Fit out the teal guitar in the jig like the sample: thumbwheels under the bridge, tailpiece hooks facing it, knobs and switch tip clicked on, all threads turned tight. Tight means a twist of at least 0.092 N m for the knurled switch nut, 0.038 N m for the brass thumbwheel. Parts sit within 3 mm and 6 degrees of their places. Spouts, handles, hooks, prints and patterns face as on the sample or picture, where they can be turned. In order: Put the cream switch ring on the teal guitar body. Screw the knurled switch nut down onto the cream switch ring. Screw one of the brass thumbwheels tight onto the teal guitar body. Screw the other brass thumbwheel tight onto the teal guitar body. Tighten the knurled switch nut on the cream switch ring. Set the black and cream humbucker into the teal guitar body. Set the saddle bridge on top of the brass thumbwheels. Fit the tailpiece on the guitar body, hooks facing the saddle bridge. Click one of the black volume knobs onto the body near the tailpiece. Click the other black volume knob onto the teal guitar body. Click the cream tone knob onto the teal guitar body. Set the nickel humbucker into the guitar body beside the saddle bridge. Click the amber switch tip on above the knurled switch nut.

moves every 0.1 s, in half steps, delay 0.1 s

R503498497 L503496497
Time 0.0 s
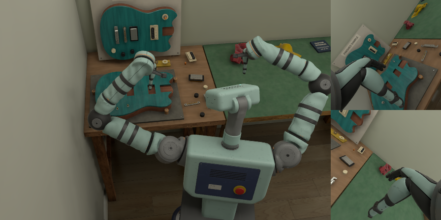C551 R597748516500600500513500599081t513490603i518589604m503590605e658722458 L492744486500600500487500401081t513510603i518411604m503410605e441750435

Rm500499500
Ri498500500m500484499
Ri496500500m500463488
Ri496500500m501452468
Ri497500500m502463463
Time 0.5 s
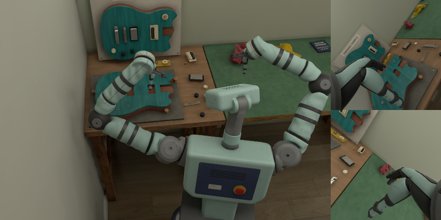C551 R597748516500600500513500599074t513490603i515589604m503564600e658722458 L492744486500600500487500401081t513510603i518411604m503410605e441750435

Rm502482471
Rm501495487
Rm500498494
Rm500500496
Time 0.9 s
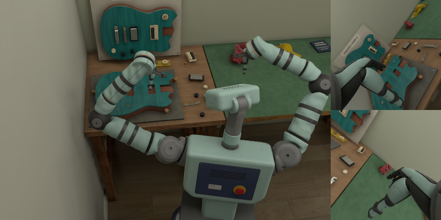C551 R597748516500600500513500599061t513490603i513589604m505537566e658722458 L492744486500600500487500401081t513510603i518411604m503410605e441750435

R500494497t500506501i499495501
R500490497t500509500i499490498
R503490497t500512495i500488494
Rt500513488i500487487
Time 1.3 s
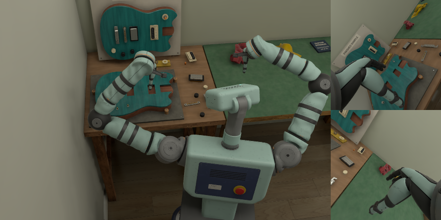C551 R597747516500600500513500599050t513496604i512581604m505537563e658722458 L492744486500600500487500401081t513510603i518411604m503410605e441750435

Rt500512487i501489488
Rt500511491i500491493
Rt500503499i500498500m500500499
Rt500511498i501489497m500500497
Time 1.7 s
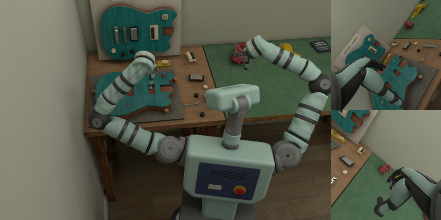C551 R597747516500600500513500599028t513511592i513567592m505537563e658722458 L492744486500600500487500401081t513510603i518411604m503410605e441750435

Rt500501498i500498499m500499500
R503496494t500508497i501493497m500500499
Rt500498499i499504501m500500501
hold
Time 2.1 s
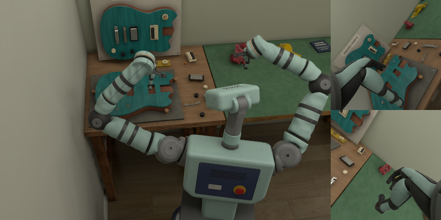C551 R597747516500600500513500599020t513517590i514561590m505536561e658722458 L492744486500600500487500401081t513510603i518411604m503410605e441750435

R503496497m500500501
hold
hold
B500499503
B500498509
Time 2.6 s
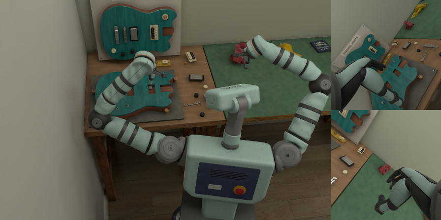C551 R597747516500600500513500599024t513514590i513565592m505537562e658722458 L492744486500600500487500401081t513510603i518411604m503410605e441750435

B500497516
B500496522
B501494528
B501493535
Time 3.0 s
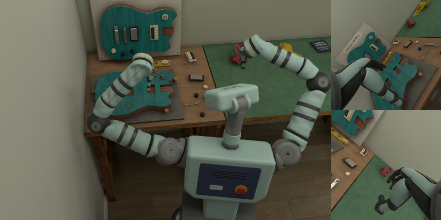C551 R593747517500600500508500600024t513514590i513565592m505537562e656722462 L489744482500600500491500400081t513510603i518411604m503410605e441750430

B500492541
B500490546
B501489551
B502488556
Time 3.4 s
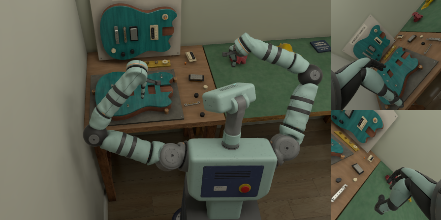C551 R580747519500600500496500600024t513514590i513565592m505537562e650722472 L482744472500600500504500400081t513510603i518411604m503410605e440750414

B501488560
B501487565
B502486569
B502485572
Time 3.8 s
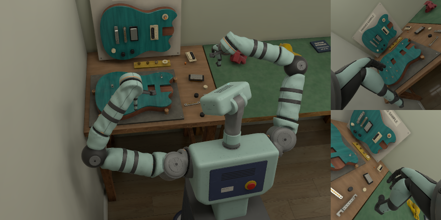C551 R561747520500600500478500597024t513514590i513565592m505537562e638722486 L473744455500600500522500402081t513510603i518411604m503410605e443750390

B501485575
B501484577
B502483580
B502483581
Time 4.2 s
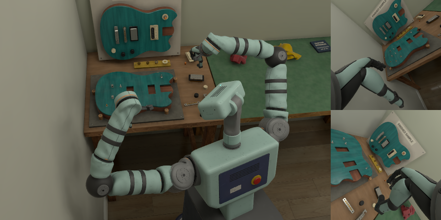C551 R538747515500600500456500590024t513514590i513565592m505537562e621722500 L467744432500600500544500410081t513510603i518411604m503410605e453750362

B502483583
B502483582
B502483583
B502483583
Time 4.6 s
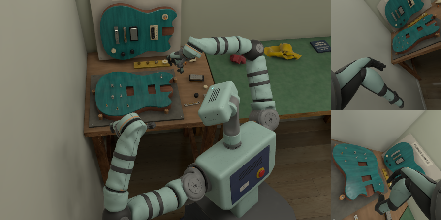C551 R514747504500600500435500576024t513514590i513565592m505537562e598722511 L467744406500600500565500424081t513510603i518411604m503410605e471750335

B502483581
B502484579
B502484578
B502485575
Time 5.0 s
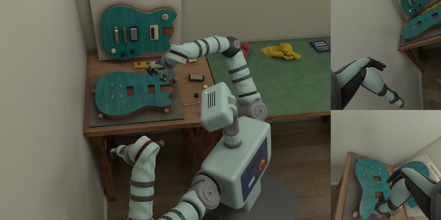C551 R494747488500600500418500557024t513514590i513565592m505537562e574722515 L474744380500600500582500443081t513510603i518411604m503410605e495750313

B502485572
B501486569
B501487565
B501488560
